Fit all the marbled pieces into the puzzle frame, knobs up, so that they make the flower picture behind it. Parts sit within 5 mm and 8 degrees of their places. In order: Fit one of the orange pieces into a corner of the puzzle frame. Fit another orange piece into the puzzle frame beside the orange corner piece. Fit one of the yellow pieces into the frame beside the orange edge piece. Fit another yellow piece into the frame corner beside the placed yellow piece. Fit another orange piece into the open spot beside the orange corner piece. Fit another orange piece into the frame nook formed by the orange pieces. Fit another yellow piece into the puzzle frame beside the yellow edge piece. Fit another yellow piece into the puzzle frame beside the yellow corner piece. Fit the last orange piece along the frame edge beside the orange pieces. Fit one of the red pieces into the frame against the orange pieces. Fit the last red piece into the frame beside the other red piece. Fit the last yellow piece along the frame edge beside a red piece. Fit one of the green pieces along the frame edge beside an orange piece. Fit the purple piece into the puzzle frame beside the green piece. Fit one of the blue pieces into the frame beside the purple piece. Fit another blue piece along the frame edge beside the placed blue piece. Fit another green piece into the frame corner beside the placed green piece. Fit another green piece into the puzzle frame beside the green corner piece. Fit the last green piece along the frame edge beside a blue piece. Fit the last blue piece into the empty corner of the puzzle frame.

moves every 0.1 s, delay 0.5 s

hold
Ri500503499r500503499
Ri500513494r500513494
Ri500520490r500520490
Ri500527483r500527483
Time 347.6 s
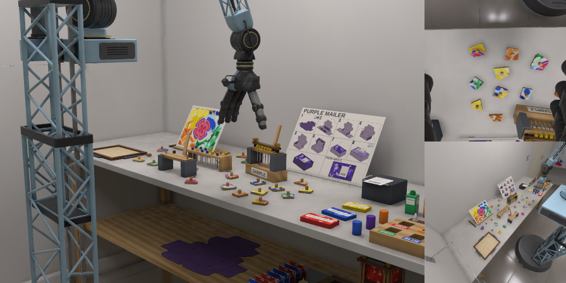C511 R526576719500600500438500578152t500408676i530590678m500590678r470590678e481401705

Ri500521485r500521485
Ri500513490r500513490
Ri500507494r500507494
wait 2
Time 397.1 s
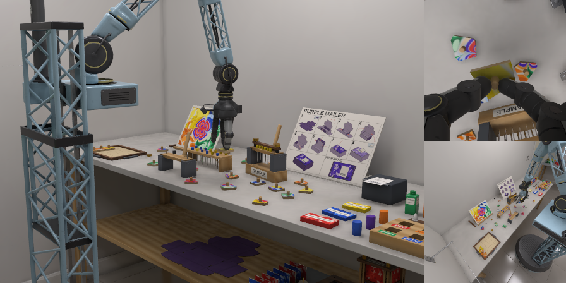C511 R509607782501600500482500598007t500483675i530604673m500513678r470601674e474428769

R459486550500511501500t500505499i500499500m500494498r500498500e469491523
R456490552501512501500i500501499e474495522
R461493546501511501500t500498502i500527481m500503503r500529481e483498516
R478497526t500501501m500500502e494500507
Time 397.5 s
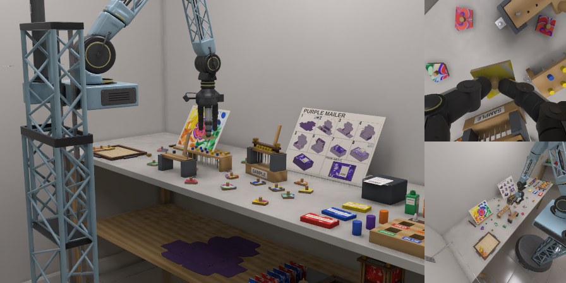C511 R491599803500600500499500600007t500483675i530601674m500513678r470597676e459420780

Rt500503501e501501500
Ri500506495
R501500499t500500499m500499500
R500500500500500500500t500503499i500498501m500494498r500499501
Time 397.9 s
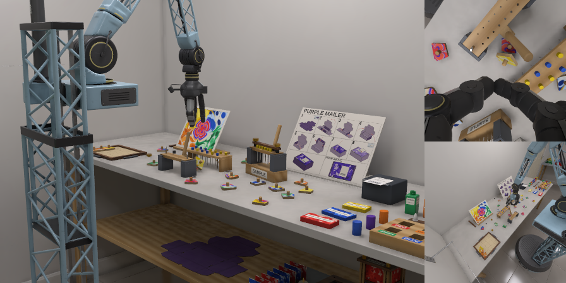C511 R474593823501600500515500599000t500487674i530598675m500507676r470595676e446416789

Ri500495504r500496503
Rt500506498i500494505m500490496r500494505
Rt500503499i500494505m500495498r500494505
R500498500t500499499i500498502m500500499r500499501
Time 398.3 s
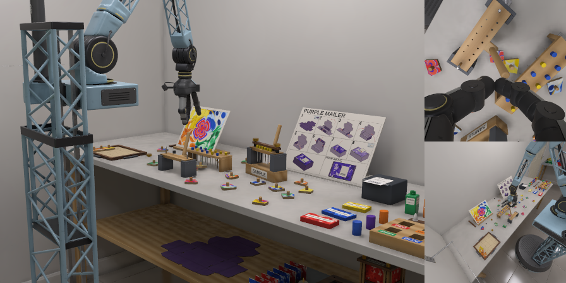C511 R468592830500600500521500598000t500488676i530625657m500509678r470624658e444416792

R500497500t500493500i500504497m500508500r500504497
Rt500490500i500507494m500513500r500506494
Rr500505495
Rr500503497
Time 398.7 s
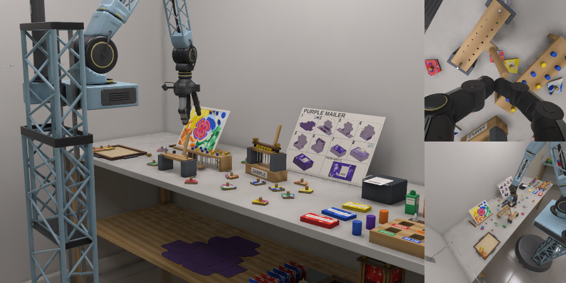C511 R468592830500600500521500598000t500488676i530620660m500507678r470620661e444416792

Ri500503497m500502500
Ri500504496r500499501
Rr500486511
Rr500485512
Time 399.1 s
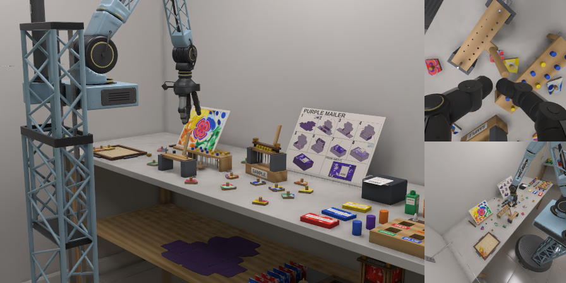C511 R468591830500600500521500598007t500483676i530622659m500514678r470622660e443416791

Rr500484511
Rr500484510
Rr500483509
Rr500483508
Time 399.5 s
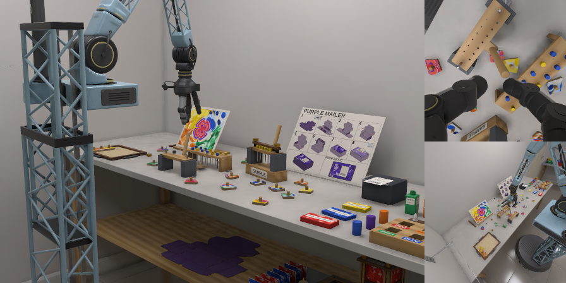C511 R468591830500600500521500598019t500478676i530622660m500520678r470623658e444416791

Rr500482507
Rr500482506
Rr500482505
Rr500482504
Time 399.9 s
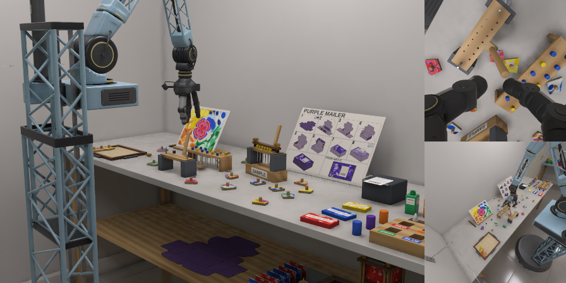C511 R468591830500600500521500598019t500478676i530622660m500520678r470603673e444416791

Rr500482503
Rr500481502
Rr500481501
Rr500481500
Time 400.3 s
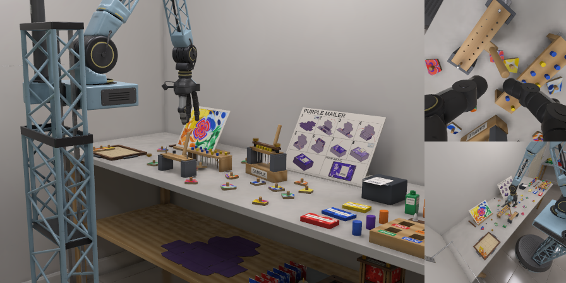C511 R468591830500600500521500598019t500478676i530622660m500520678r470580682e444416791

Rr500482499
R502500499499499500500r500482498
R504500499497498500500r500482498
R505500499495496500500r500482497
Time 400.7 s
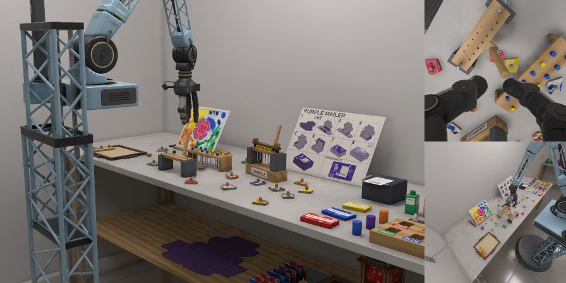C511 R468591830500600500521500598019t500478676i530622660m500520678r470557685e444416791

R506500499494495500500r500483496
R508500498493495500500r500483495
R510500497492494499500r500483494
R511500497490492499500r500484493
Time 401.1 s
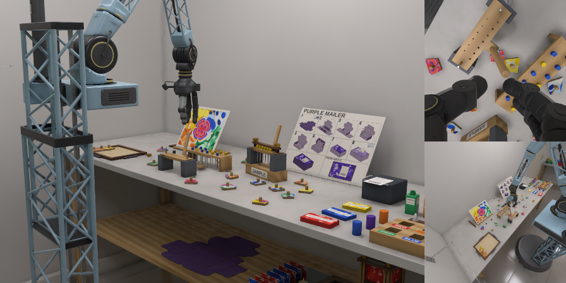C511 R469591829500600499520501598019t500478676i530622660m500520678r470534684e444416791

R512500497489491499500r500484492
R514500496487491498500r500485492
R515500496487490497500r500485491
R515500496486489497500r500487491
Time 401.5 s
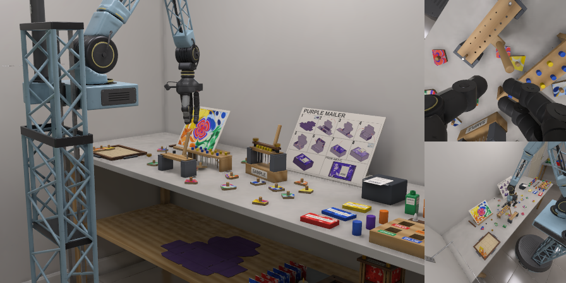C511 R472591829500600490513509599019t500478676i530622660m500520678r470513679e443417794

R515501496486489496500r500490492
R516501496486490495500r500494493
R514501496487490495500r500496494
R514500496487490494500r500497495
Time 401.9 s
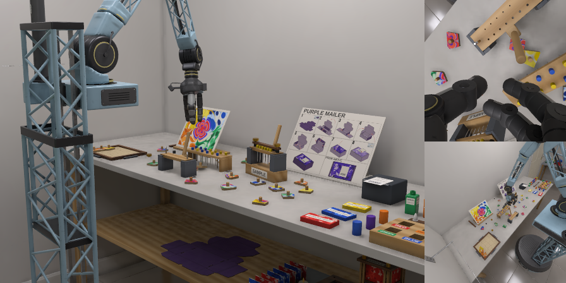C511 R477591827504597475501525597019t500478676i530622660m500520678r470493670e443420801

R515501495487490494500r500497495
R515501496487490493500r500497495
R514502495488490493500r500498495
R514503496488490493500r500498495
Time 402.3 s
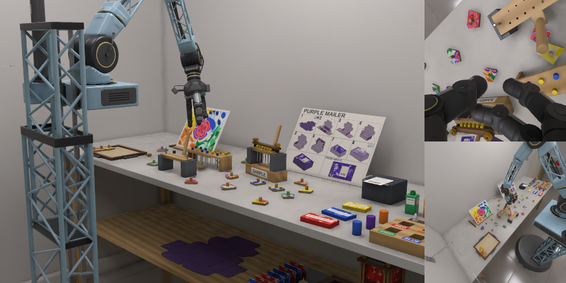C511 R483592825513591461490541591019t500478676i530622660m500520678r470482661e441425811

R514505496489490492500r500498495
R513507496489491492500r500499495
R511510496490492492500r500499495
R510513495492493493500r500499495
